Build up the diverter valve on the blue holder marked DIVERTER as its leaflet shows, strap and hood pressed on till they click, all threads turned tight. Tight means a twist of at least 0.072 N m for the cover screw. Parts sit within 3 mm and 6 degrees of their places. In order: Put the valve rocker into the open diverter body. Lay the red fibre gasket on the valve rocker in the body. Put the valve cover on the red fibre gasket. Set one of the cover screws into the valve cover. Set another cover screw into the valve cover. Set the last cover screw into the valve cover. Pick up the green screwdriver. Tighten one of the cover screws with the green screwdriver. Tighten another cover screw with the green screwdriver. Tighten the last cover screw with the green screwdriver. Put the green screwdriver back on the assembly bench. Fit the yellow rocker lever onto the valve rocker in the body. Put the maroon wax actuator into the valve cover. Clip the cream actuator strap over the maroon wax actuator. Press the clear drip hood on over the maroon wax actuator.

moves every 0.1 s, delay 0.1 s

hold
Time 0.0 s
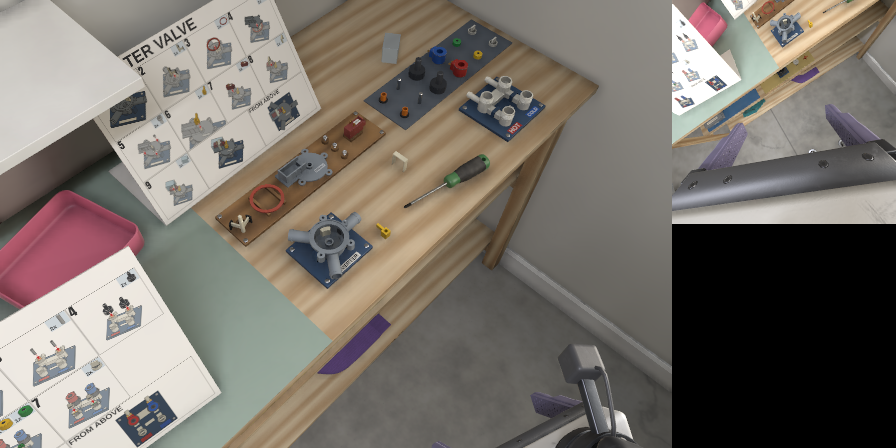C557 R540649284468584545589511544110e524659199

Re496502505
Re490505512
Re490505512
hold
hold
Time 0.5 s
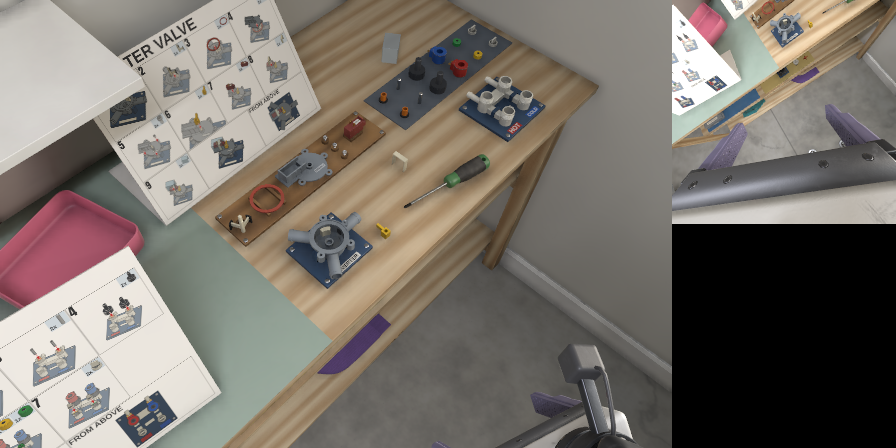C557 R540649284468584545589511544110e520660202

hold
B501498500
B503495501
B505490503
B508486504
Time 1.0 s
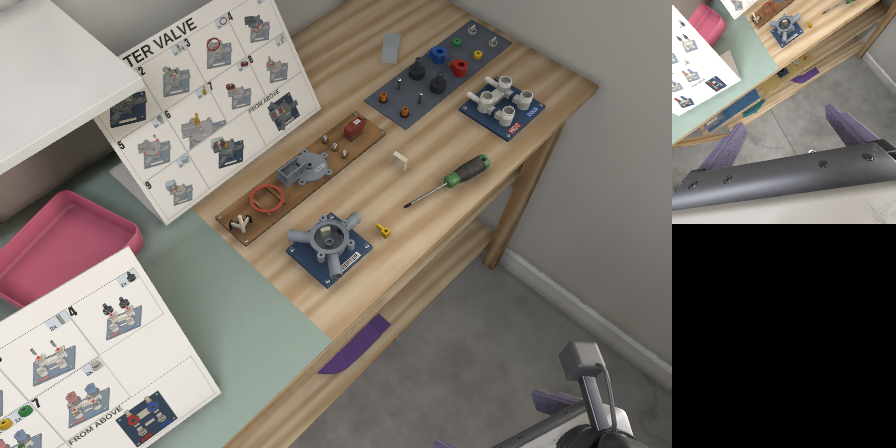C557 R541649286468584545589511544110e521660204

B510482505
B513478506
B515473507
B517470508
B518467509
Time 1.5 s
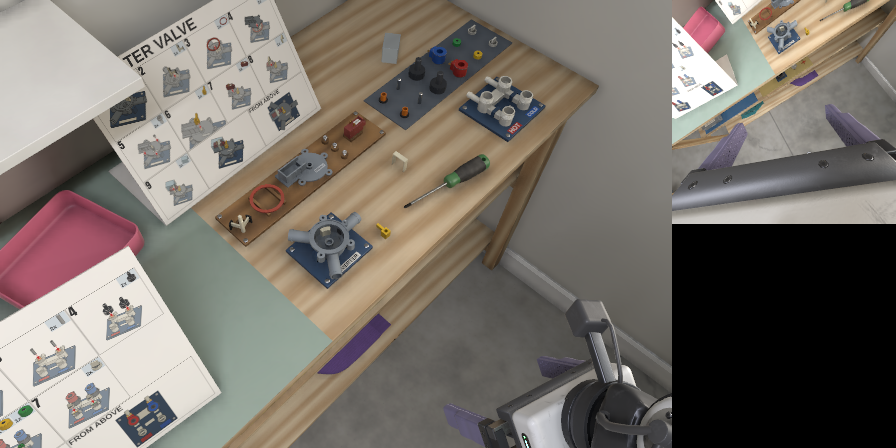C557 R545649297467584544588511546110e528660214

B520464510
B522461510
B523459511
B524457511
B525456512
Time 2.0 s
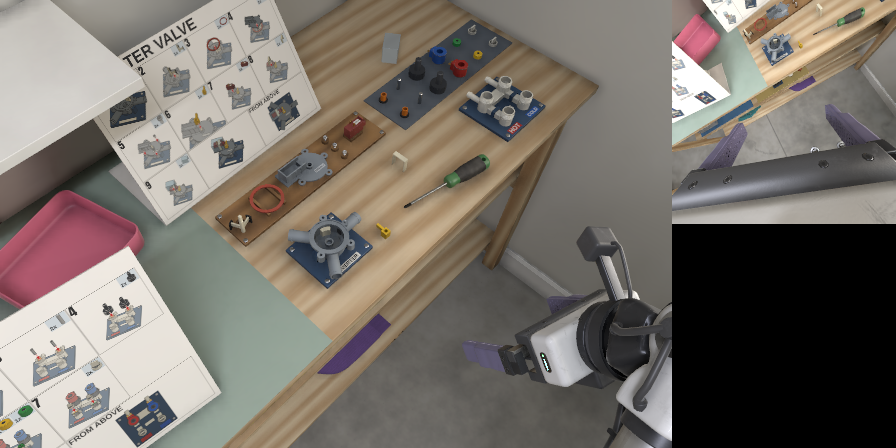C557 R552650315465584543586511549110e537660232

B526455512
B526455512
B525455512
B525455512
B525456512
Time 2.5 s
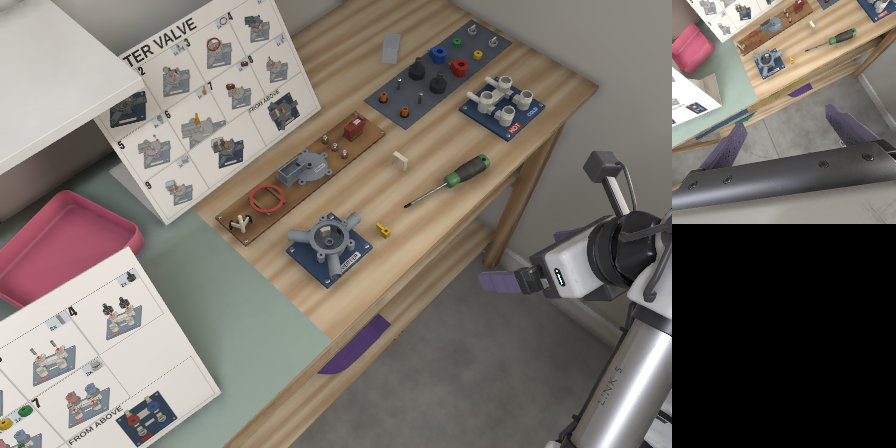C557 R558649336463584541584511553110e547660252

B524458512
B523459511
B522461510
B521464509
B519467509
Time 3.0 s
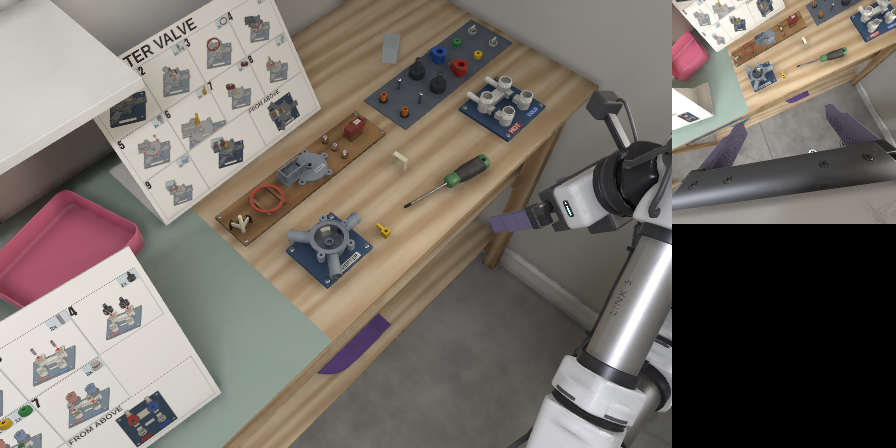C557 R563649355462584540582511556110e556660271

B517470508
B515473507
B513477506
B510481505
B508486504
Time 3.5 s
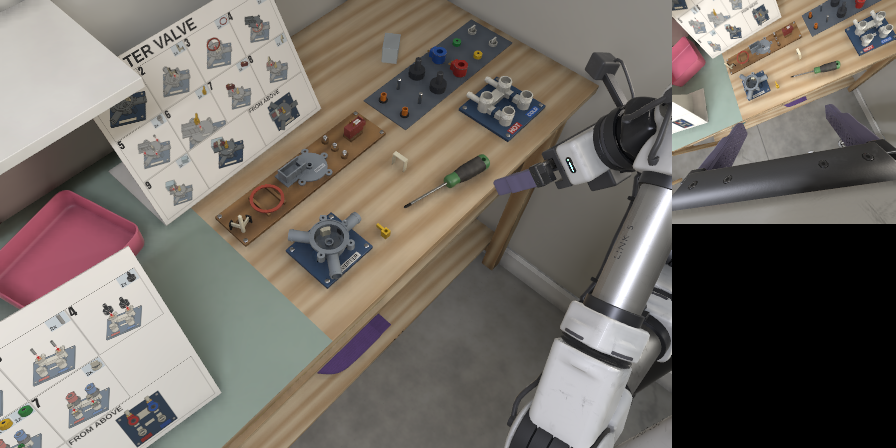C557 R566650368461584539580511558110e561660283

B505490503
B503494502
hold
hold
hold
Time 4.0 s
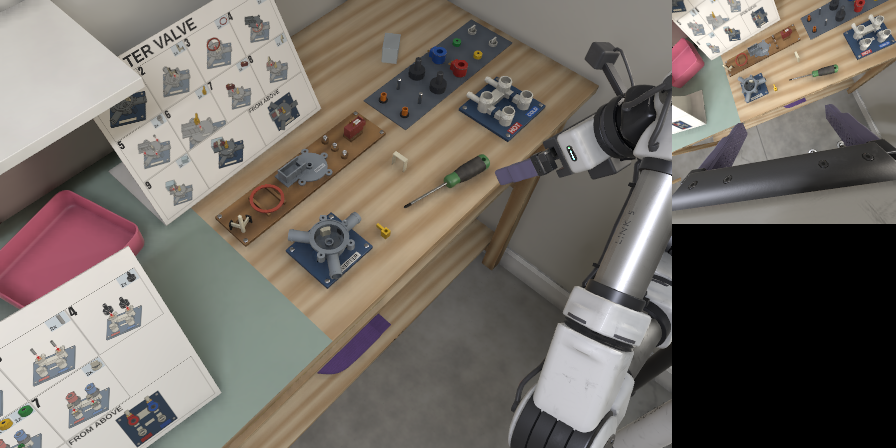C557 R567649370461584538580511559110e562660286

R489506503500499500460e509502490
R476513506501498500460e519504482
R462521509501497500460e529501475
R452526511502497500500e531497477
R446529512502497500460e515504488
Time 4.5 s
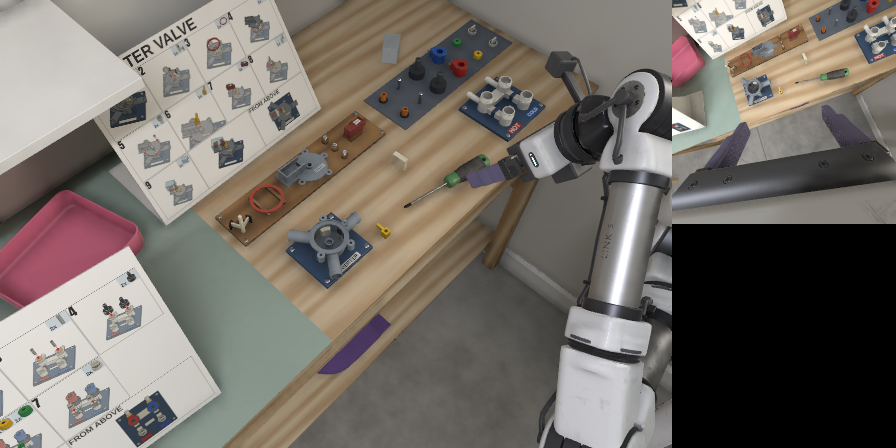C557 R553657374460584538578509562086e572660278

R444529512503496500460e496514501
R443530513503496500460
R444531514502496500460
R444530514502496501460
R444530514502496501463
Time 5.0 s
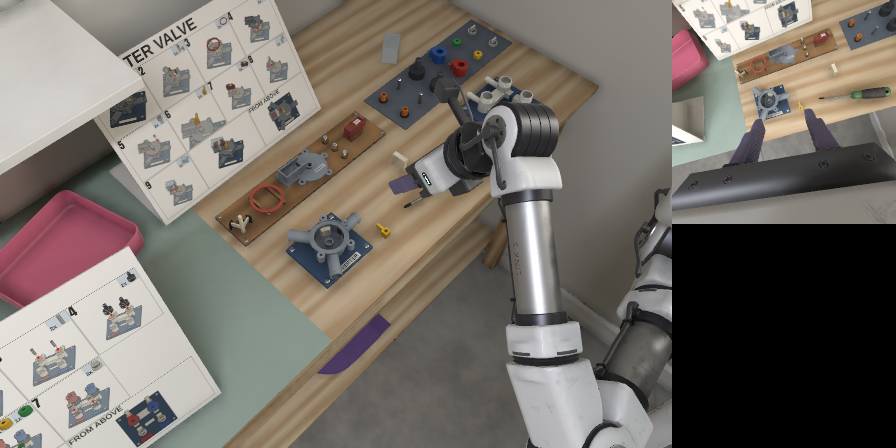C557 R523673380459583538574506567041e566668281

R443530513502496501500
R443530513502496500500
R443530514502496500500
R443531514502496501500
R443531514502496501500
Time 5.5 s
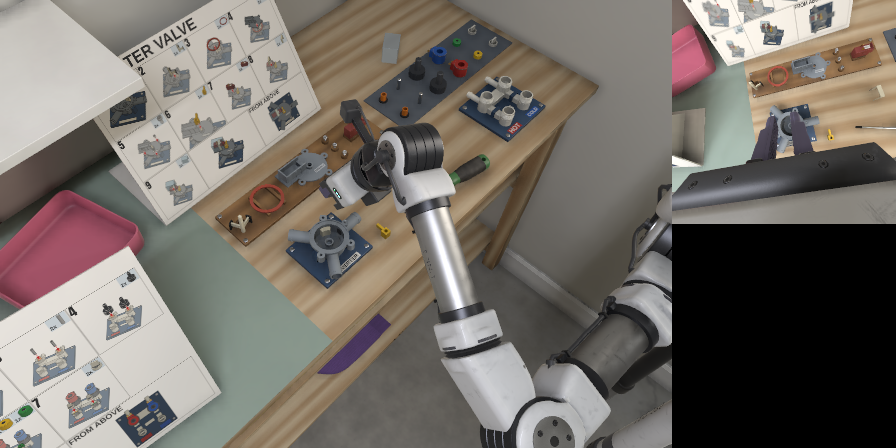C557 R494688387457582538569503572019e556676290

R444530513502495501500
R444530513502495501500
R444530513502496501500
R447530513501496501500
R454530511501496501500
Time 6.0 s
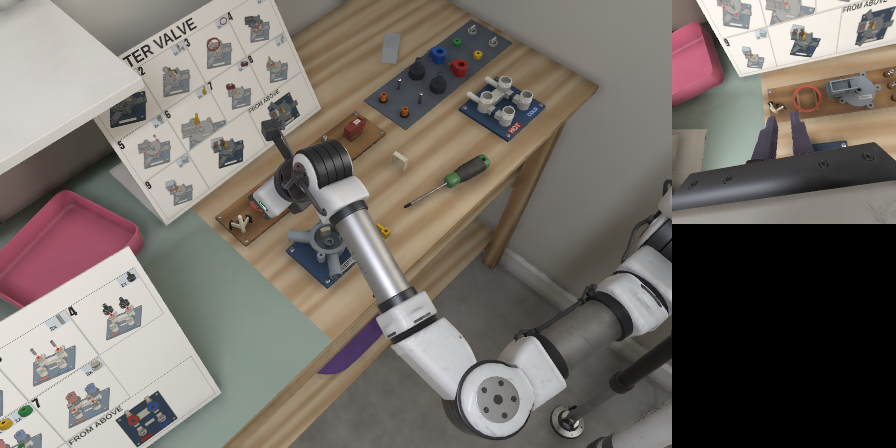C557 R465704394454580538564501577019e546682304

R471527507
R487522503
R496512501
R499505500
hold
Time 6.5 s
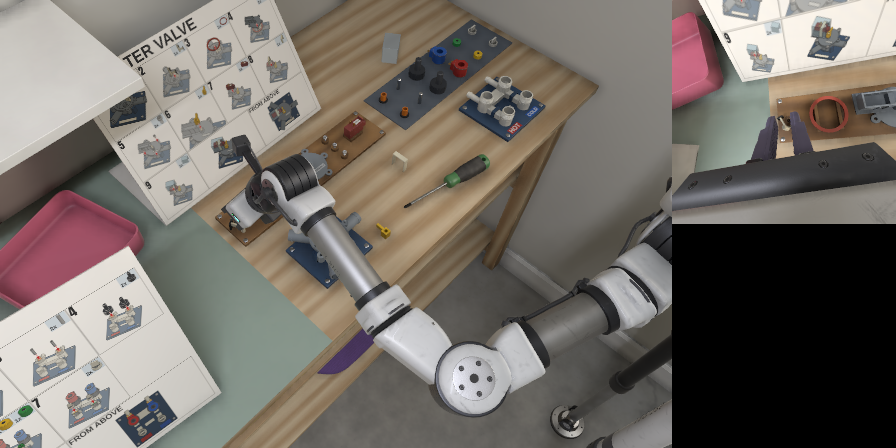C557 R457713395453580537562500578019e544686309

hold
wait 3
R500507498500501499496
R501513496500502499500
R501515496
R500513498
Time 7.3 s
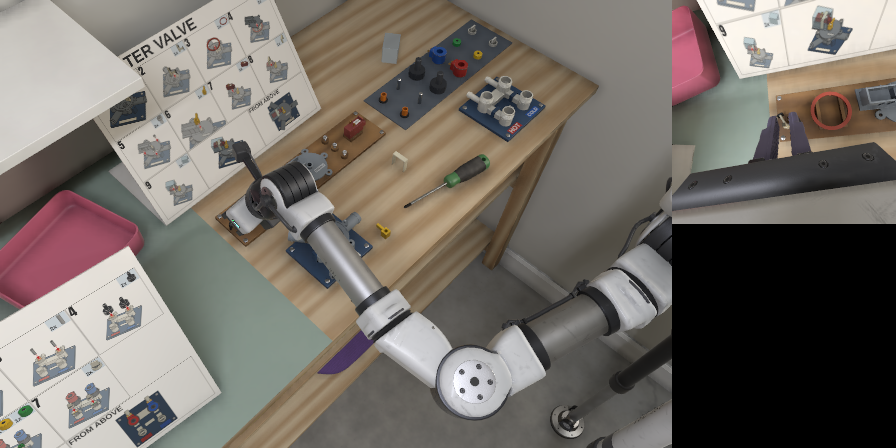C557 R458717394454580538563500577015e545689308

R500508500
R500503500
hold
R500500500500500500485
hold
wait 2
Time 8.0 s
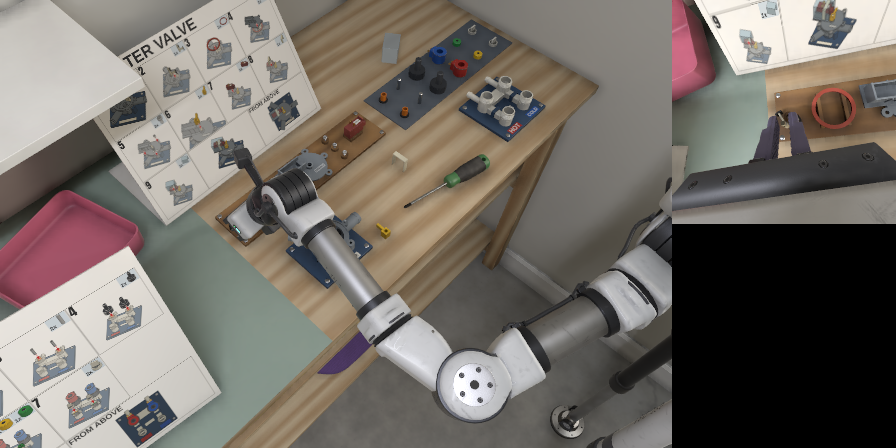C557 R457719394454580538563500577015e546690308

hold
hold
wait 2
R502487499
R507474498500501500500
R526472493500502500500
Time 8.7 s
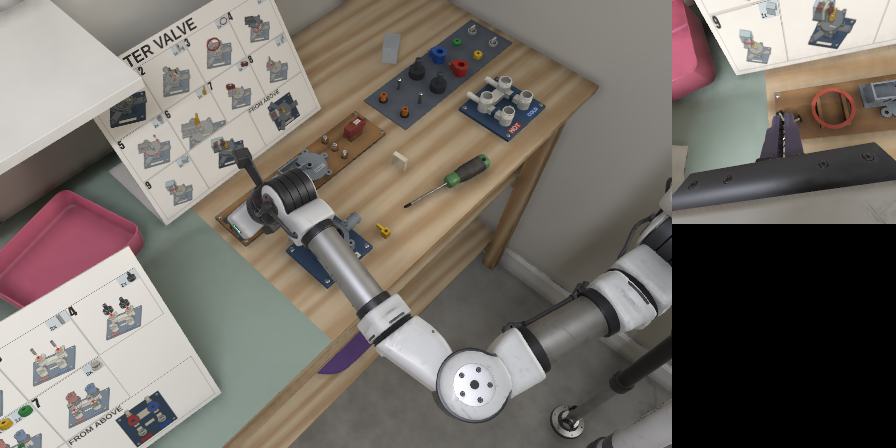C557 R458716394454580538564500577004e546687307

R546478489500503500500
R560485486500504500500
R564489485500504499500
R563494485500504499500e529509467
R557498487500504499500e527511473
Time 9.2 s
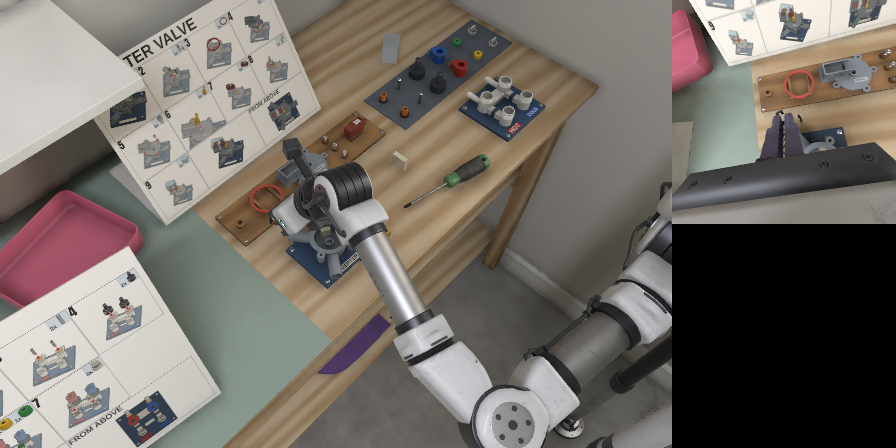C557 R484707388455580540568501574004e558688290

R538507492500503499500
R518514497
R506513500
hold
hold
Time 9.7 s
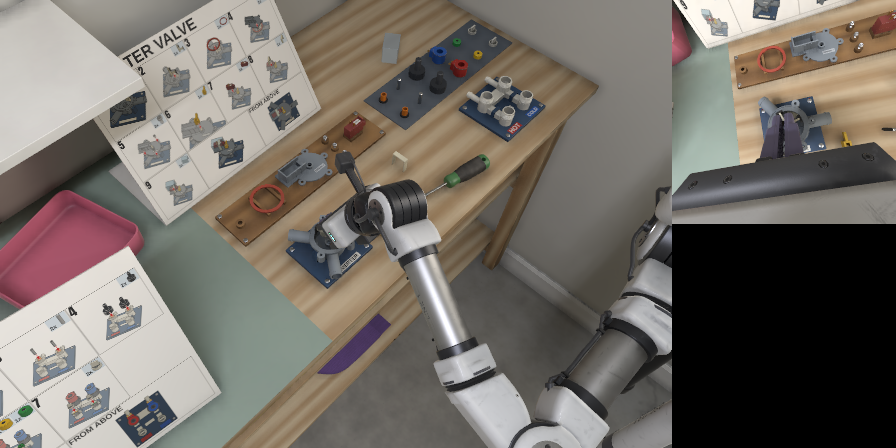C557 R498710385457580542570500571004e564692285

hold
hold
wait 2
R499507499
R499512499500500499500
R499510500
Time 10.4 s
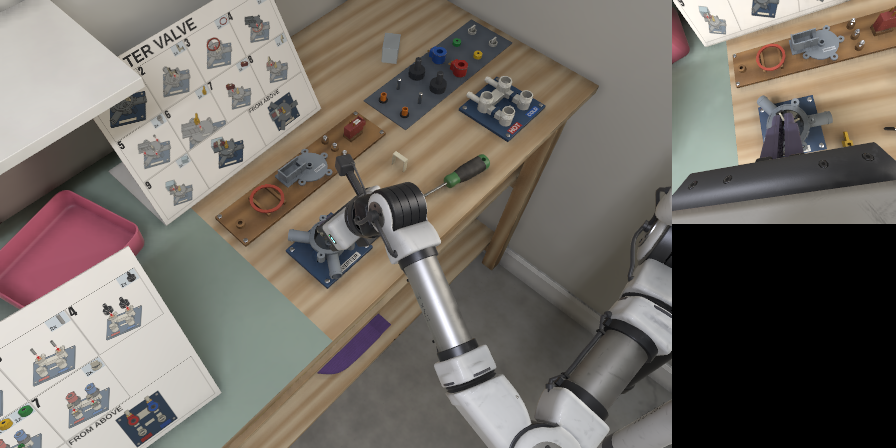C557 R497713385457580542570500571004e564693285

hold
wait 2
R501500500
R501501500
R501503500
R501505501
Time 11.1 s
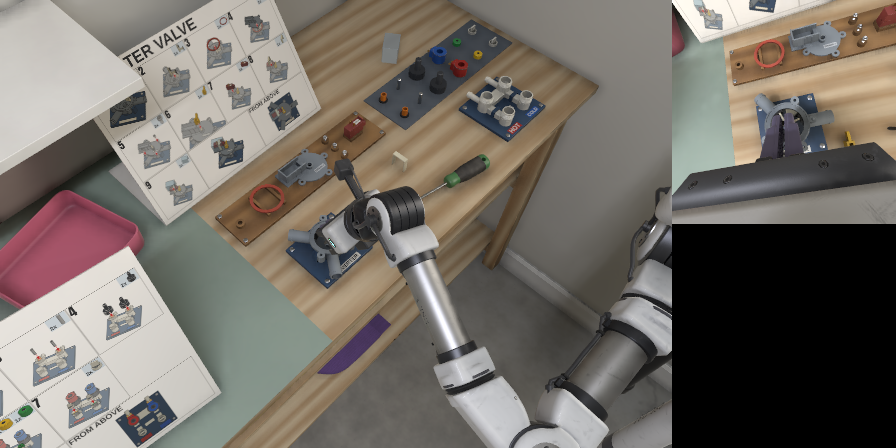C557 R498714385458581542570500571004e564694285

R500505501
R500506500
R501506500
R501505500
R500500500
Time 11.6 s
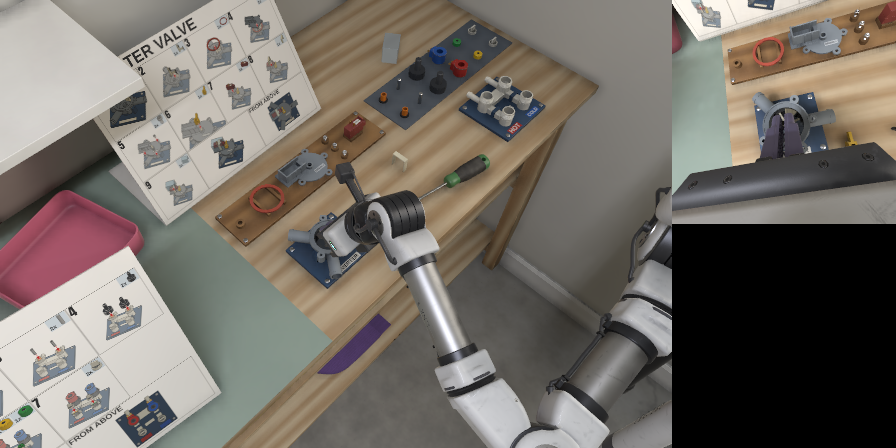C557 R498716385457580542570500572004e565696285

hold
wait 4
R500500500500500500512
hold
hold
hold
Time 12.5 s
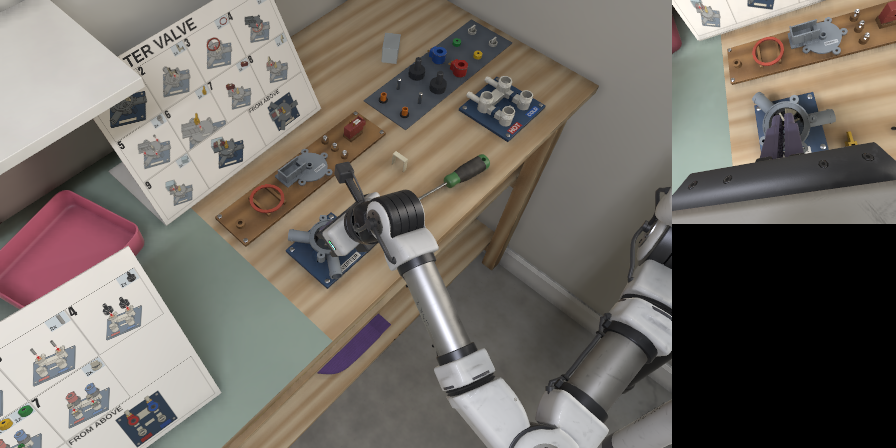C557 R498716385458580542570500571005e565695285

hold
hold
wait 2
R500489500
R498479502500499500540
R487479511500498500540
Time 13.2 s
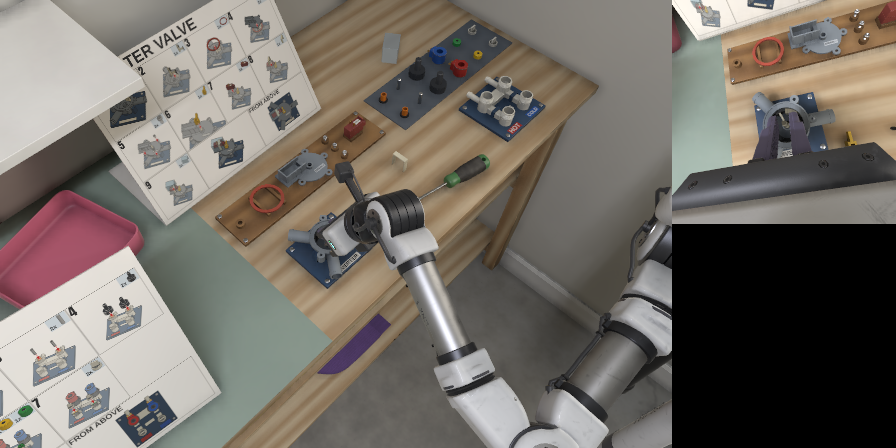C557 R497713385457580542570500572016e563692286

R474487523500496500540
R464500531500494500540
R460511535500493501540
R458517536500493501532
R459519535500493501500
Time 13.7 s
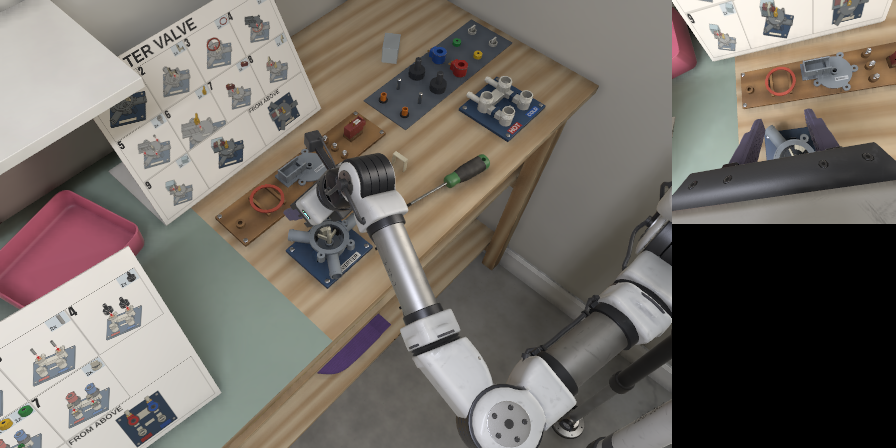C557 R482711399454580538563500578070e549688302

R462520532500494501500
R468521527500495501500
R481521516500496501500
R493519506
R498511500
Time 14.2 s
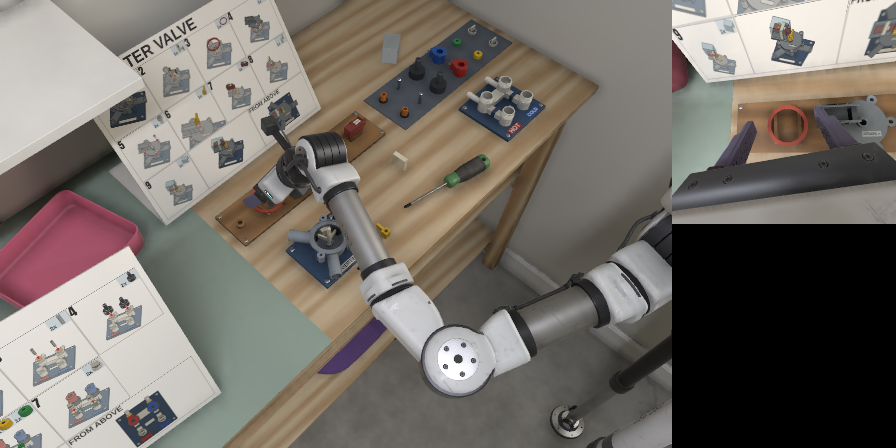C557 R467722412451581533556500583081e542691316

R499504500
hold
hold
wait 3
R501506500500500500496
R501511500500501500480
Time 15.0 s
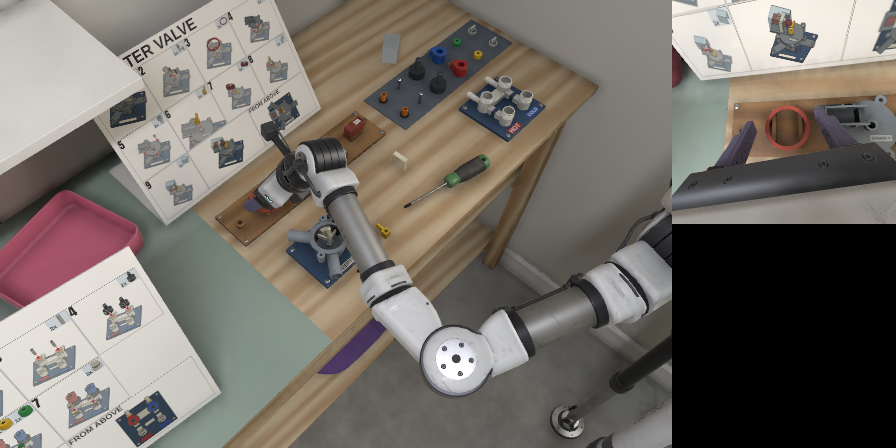C557 R466724412450580533556500583081e542692316

R501509500
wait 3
R500500500500500500495
hold
hold
R501489499
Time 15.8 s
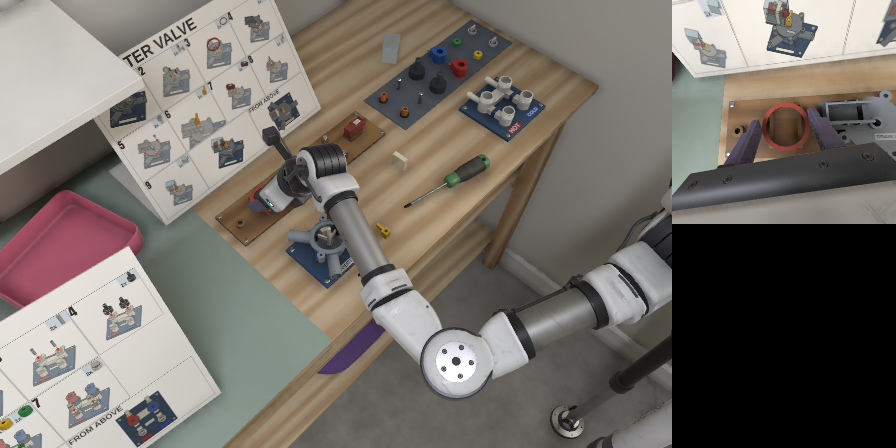C557 R467726412451580534557500582064e542693316

R504478496500499500500
R515472485500496500500
R528474474500494500500
R536476467500492500500
R540478464500492499500
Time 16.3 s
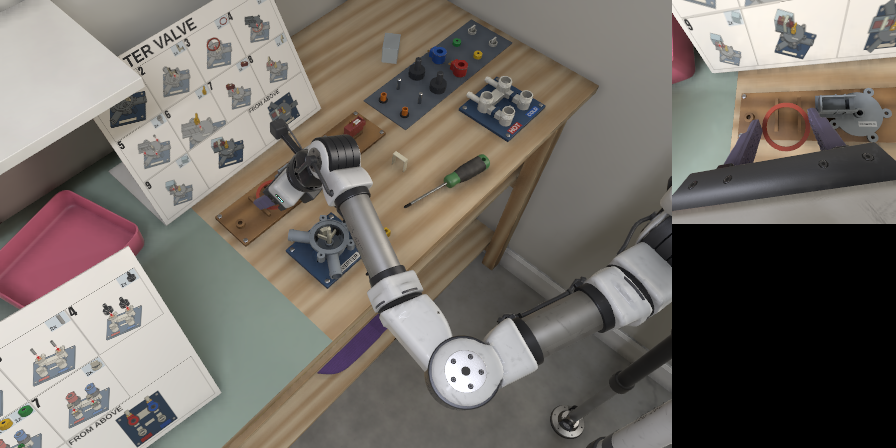C557 R475715404448580531551500586064e546688306

R541479463500491499500
R540482464500491499500
R534496470500493499500
R525510477500495499500
R514518487
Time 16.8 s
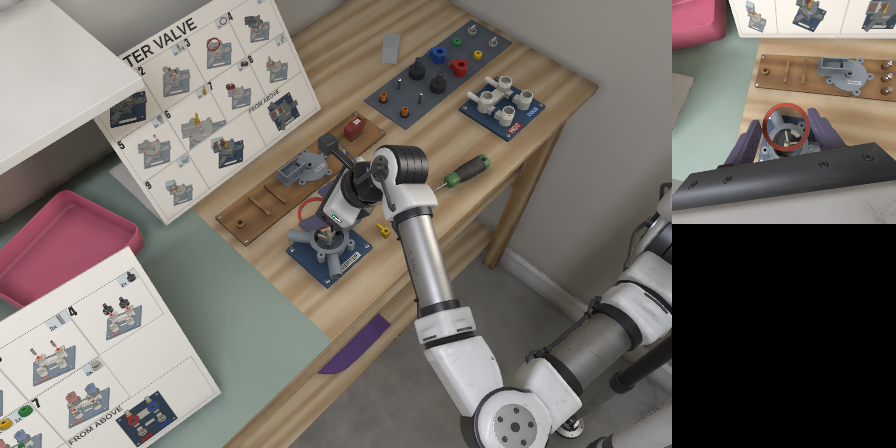C557 R494708387445580524539500592064e557688291

R505518496
R501512500
hold
hold
hold
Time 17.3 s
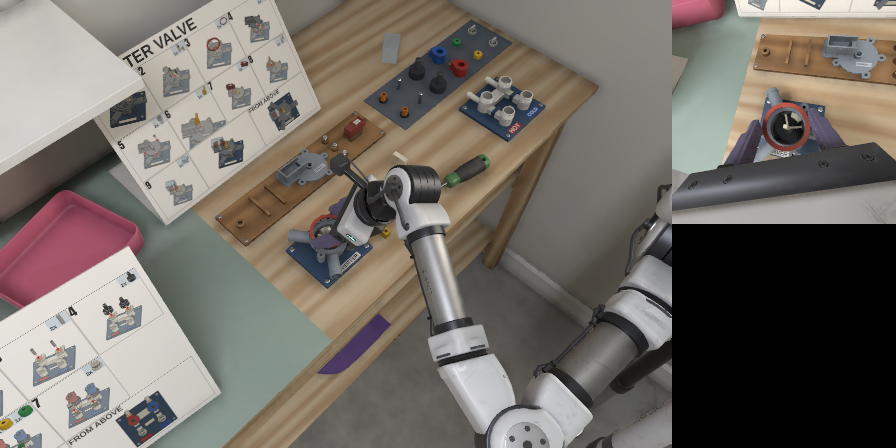C557 R496714385445580523537500593064e559691290

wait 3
R501506500
R501510500
R501508500
R500503500
hold
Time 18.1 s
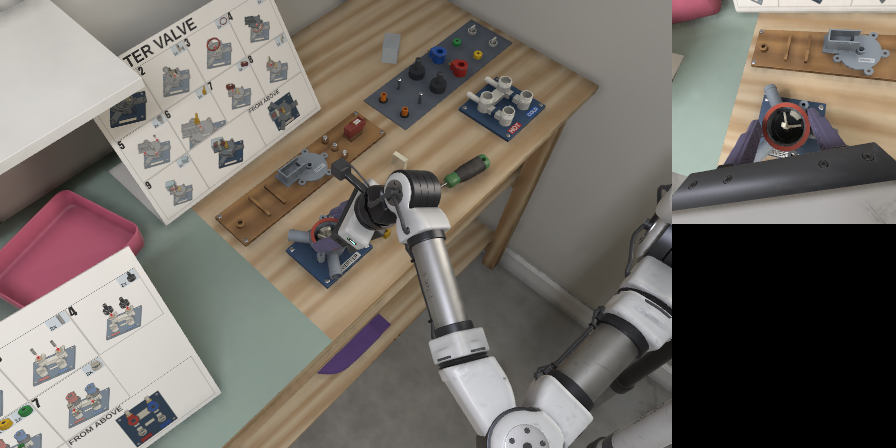C557 R497717385445580523537500593064e559693290

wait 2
R499501500
R499502500
R500504500
R500505500
R500504500
